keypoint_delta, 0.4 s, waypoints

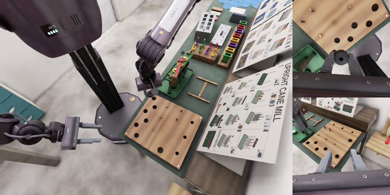R -239 532 159, 84 53 11, 12 1 -99, 44. L -33 595 374, 0 100 -1, -98 0 -21, 32. Base. Camera 766, -8 86 51, 100 9 0

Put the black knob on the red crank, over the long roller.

R604487592491494525507493528 L562471584517501488482501516 B500500500
